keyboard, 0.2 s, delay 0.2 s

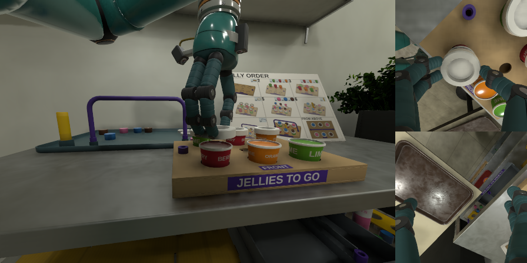R 371 -120 1, 0 100 0, -73 0 68, 126, tips 0 -75 146, 12 74 147, -12 74 147. L 30 26 227, 0 100 0, 55 0 83, 52, tips 0 35 145, 12 -34 146, -12 -34 147. Base. Head 43 9. Camera 121, 0 16 99, 100 0 0

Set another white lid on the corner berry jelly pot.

L> f7 x15
